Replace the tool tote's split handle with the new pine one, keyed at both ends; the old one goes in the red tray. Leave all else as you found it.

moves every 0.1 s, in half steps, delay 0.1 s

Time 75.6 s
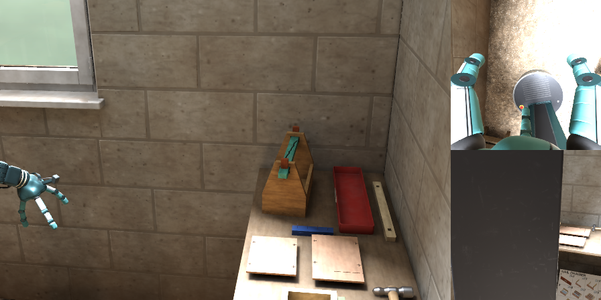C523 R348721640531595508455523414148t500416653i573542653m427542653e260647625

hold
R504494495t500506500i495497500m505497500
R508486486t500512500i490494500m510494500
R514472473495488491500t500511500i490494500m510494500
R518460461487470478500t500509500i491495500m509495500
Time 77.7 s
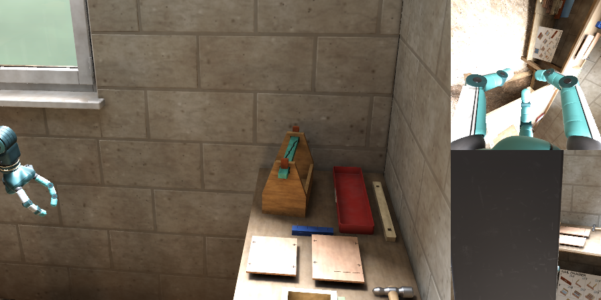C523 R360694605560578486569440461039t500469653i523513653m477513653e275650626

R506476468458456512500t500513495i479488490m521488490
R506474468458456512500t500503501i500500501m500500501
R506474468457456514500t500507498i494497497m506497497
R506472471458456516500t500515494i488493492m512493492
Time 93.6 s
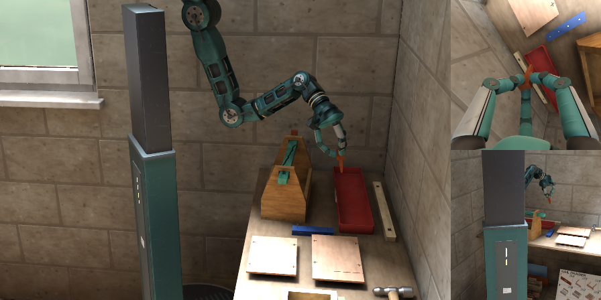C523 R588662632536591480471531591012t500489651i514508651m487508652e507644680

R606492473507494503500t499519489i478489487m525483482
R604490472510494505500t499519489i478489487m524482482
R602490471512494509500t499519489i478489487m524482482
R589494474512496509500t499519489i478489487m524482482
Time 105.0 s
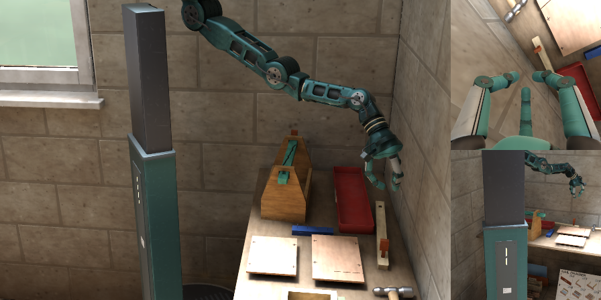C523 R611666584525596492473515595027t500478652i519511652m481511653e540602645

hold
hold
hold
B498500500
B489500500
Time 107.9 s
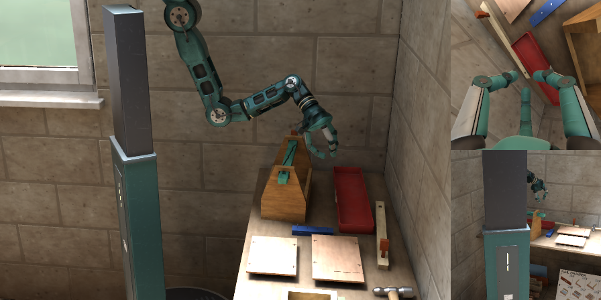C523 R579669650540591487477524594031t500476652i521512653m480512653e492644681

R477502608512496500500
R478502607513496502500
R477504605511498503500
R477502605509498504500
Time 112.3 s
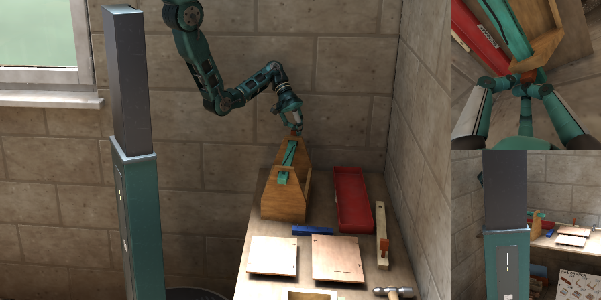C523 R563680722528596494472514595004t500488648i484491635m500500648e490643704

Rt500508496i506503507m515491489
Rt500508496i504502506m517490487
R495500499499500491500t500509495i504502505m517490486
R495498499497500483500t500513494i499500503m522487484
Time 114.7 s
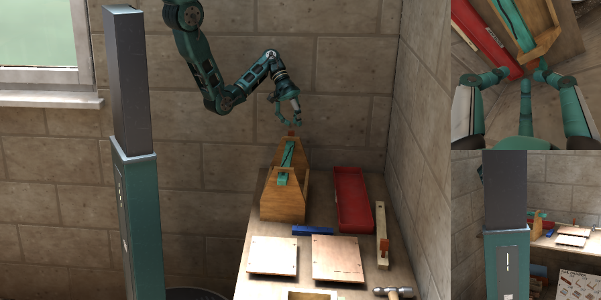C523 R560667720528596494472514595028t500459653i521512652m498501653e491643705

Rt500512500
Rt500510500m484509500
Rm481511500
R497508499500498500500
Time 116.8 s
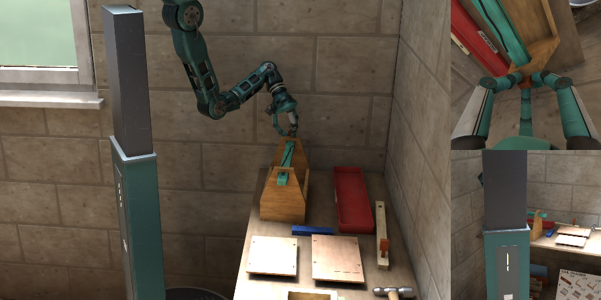C523 R557678719527596495469514594018t500483653i517510654m487508653e486645701

Rt500503500
Rt500507496i489493494m510494494
Rt500514492i479488488m519489488
Rt500521488i472484482m527485481
Rt500520489i475486484
hold
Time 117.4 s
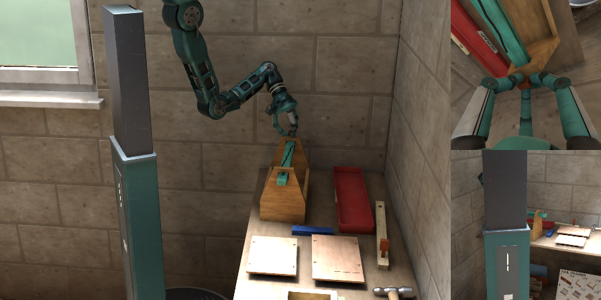C523 R557678719527596495468514594013t500486652i514508652m488507652e486645701

Ri477487485
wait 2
R500504500499500491500
R497502499498500485500
R497500499496498481500
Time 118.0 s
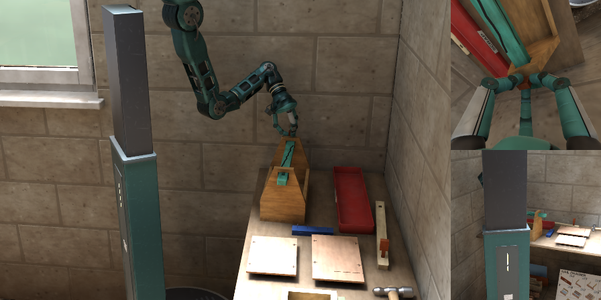C523 R557678719529596494469515594012t500486652i513508651m489507652e485645701

R497494499496500481500i479488486m524485482
R499484498
R502474499500500493500
R502468499
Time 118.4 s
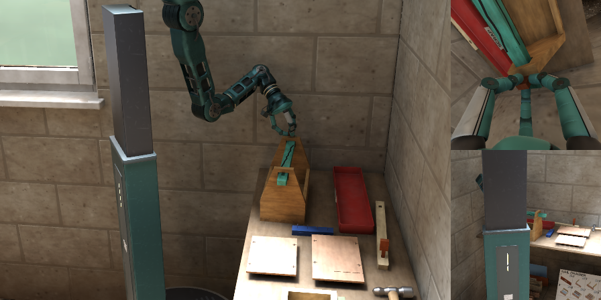C523 R557678719539592492470521593011t500486652i512507651m489507652e480647699

R500468500i480489488m524484482
R499464503m524484482
R498466504500500500500m524484482
R499472503m524484482
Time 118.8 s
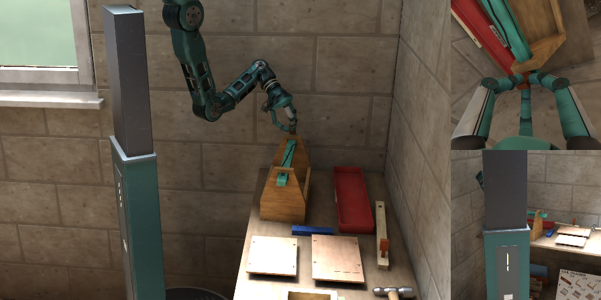C523 R557672718540591492470521593011t500486652i512507651m489507652e481646700

R497482499t499520489m524484482
R499492498m524484482
R501500497t499520489m524483482
Rt499514492i487493493m518487488
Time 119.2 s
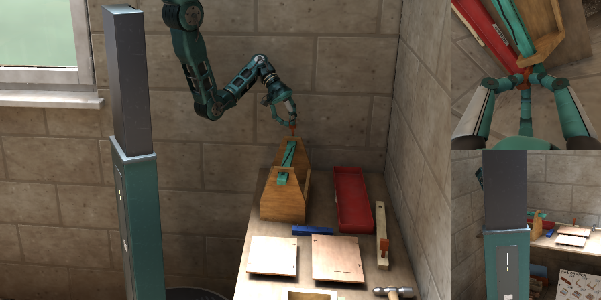C523 R557667719540591493470520593011t500486652i512507651m489507652e483646701

R500502500i488494493m517487488
Rt499514492i487494493m517486488
Rt499514492i487493493m517486488
R500498500t499514492i487493493m517486488
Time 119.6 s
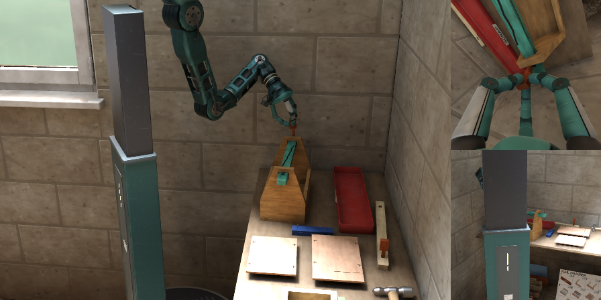C523 R557668719540591493470520593011t500486652i512507651m488507652e483646701

R500488500t499514493i487494494m517486488
R506478494t499514493m517486488
R529476475505498501500t499514493m517486488
R555482452511498503500t499515493i487494493m517485488
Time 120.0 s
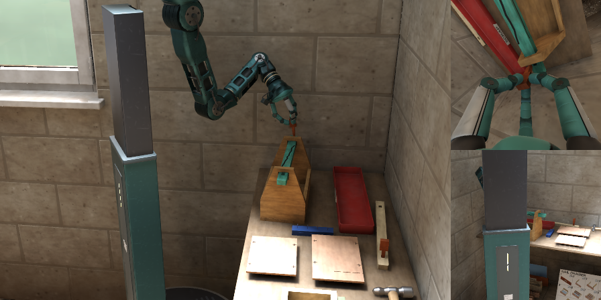C523 R557666718540591493470521593011t500486652i512507652m488507652e484645701

R571494431513498502500t499515492i488494493m517485487
R573506420512498500500t499516491i486493492m518485486
R571516417509500499500t499517490i484492490m520483484
R569524416t499519489i482490489m523482482
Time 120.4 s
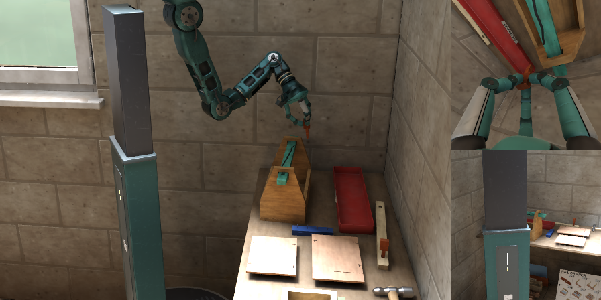C523 R570664706538592501469512594011t500486652i512507652m488507652e490644697

R566530416499502498500t499520488i481490488m524481481
R565532418495502496500t499520488i481490488m524481481
R565536418493502497500t499520488i481490488m524481480
R565536418493502500500t499520489i482490489m524481481
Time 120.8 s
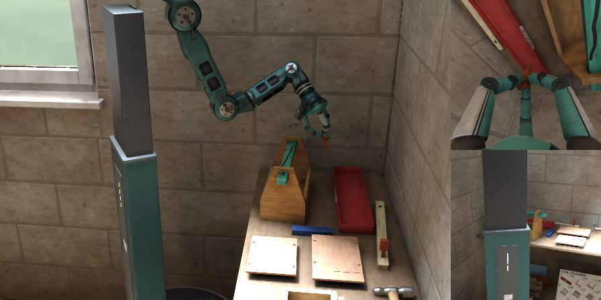C523 R585670689539592501470512595011t500486652i512507652m489507652e496643692

R568536419492504502500t499520489i482490489m523481481
R570532422490504503500t499520488i482490489m523481481
R573530423491502505500t499520488i482491489m524481480
R572526426492502507500t499520488i482491489m524480480
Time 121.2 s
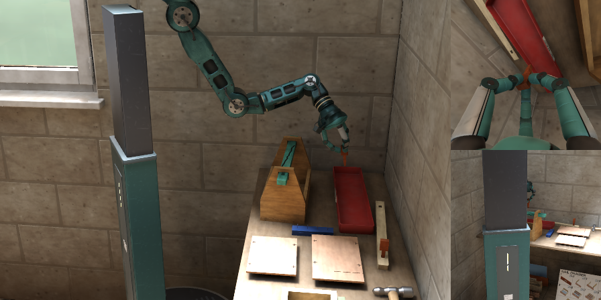C523 R599677672537593496471516594011t500486652i512507652m489507652e507638687

R565518437495502508500t499520488i482491489m524481480
R552510450497502507500t499520488i482491489m523481481
R536504467499500505500t499520488i483491490m523481481
R521502480t499520488i483491490m523480481
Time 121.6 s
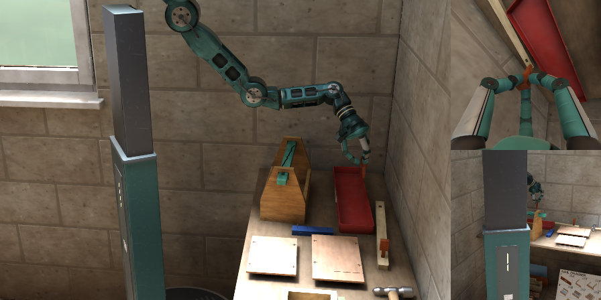C523 R612681658532594493471517594011t500486651i512507652m489507652e522627682

R509500492499500503500t499518490i486493492m521482483
R502500496t499515492i491496495m517484487
Rt499515492i491496496m517483487
Rt499515492i491496496m518483486
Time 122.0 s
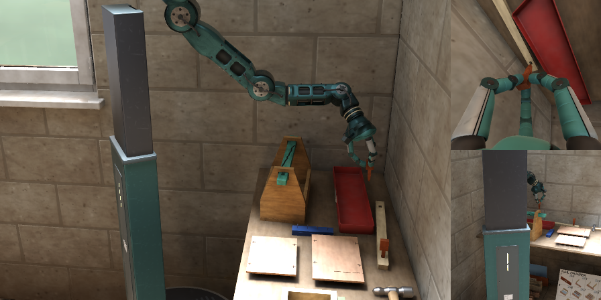C523 R615681655530595492471517594011t500486652i512507652m489507652e527622681

Rt499515492i490496496m518483486
R500500500t498515491i490496495m518483485
Rt498515491i490496495m518483485 B501500500
Rt498516491i491496495m518483485 B510500500
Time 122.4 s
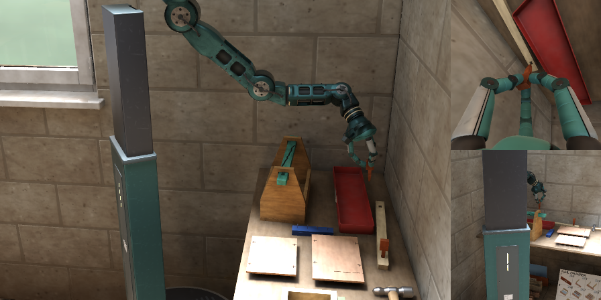C523 R615681655530595492471517594011t500486652i513507652m489507652e527622681

Rt498516492i491496496m518483486 B524500500
Rt498516492i491496496m518482486 B536500501
Rt498516492i491496496m518482486 B537500501
Rt498516492i491496496m518482486 B527500501
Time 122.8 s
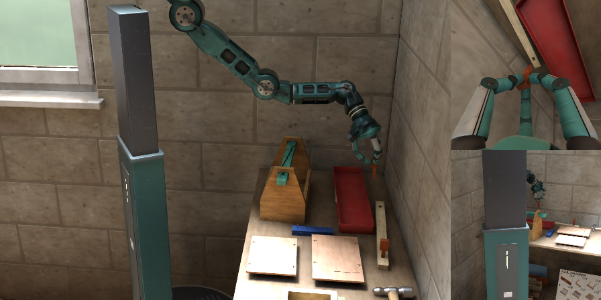C523 R621680658531595492471517594011t500486652i513507652m489507652e534622684

Rt498516491i491496495m518482485
Rt498516491i491496495m518482485
Rt498516491i491496496m518482485
Rt499516491i491496496m518482485
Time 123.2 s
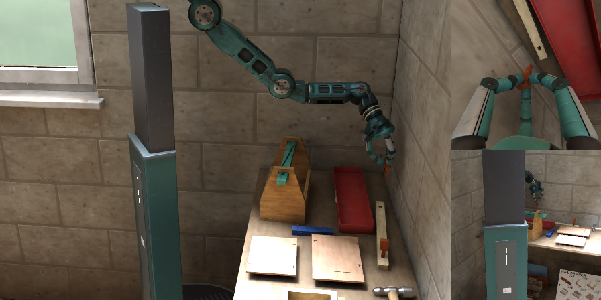C523 R631683662529595492471517594011t500486652i513507652m489507652e541622687

Rt499516491i491496496m518482485
Rt499516491i491496496m518482485
Rt499516491i491496496m518482485
Rt499516491i491496496m518482485
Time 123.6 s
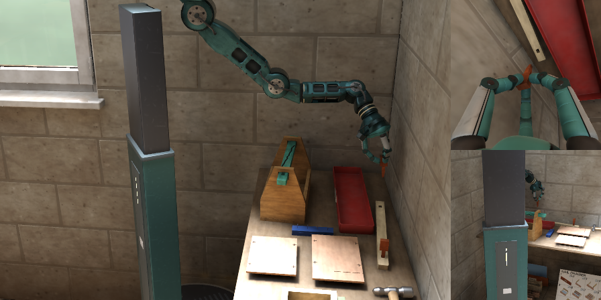C523 R628681661530595492471517594011t500486652i513507652m489507652e541622687

Rt499516491i491496496m518482485
Rt499516491i491496496m518482485
Rt499516491i491496496m518482485
R504508502t499516491i491496496m518482485e500506500
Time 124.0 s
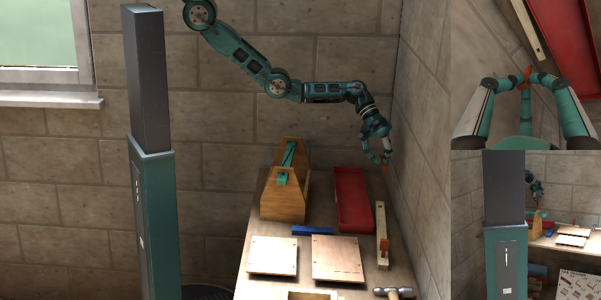C523 R629681661530595492471517594011t500486652i513507652m489507652e541622687

R504524502t499516491i491496496m518482485e500520500
R503538501t499516491i491496496m518482485e500534500
R499548498t499516491i491497496m518482485e502542499
R499552498t499516491i491497496m518482485e502544499
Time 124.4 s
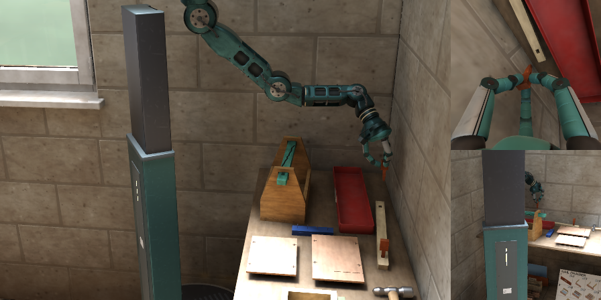C523 R629686662530595492471517594011t500486652i513507652m489507652e541625687

R497550499t499516491i491497496m518482485e500544500
R500544500t499516491i491497496m518482485e500542500
R501540502t499516491i491497496m518482485e500542500
R501540502t499516491i491497496m518482485e500542500
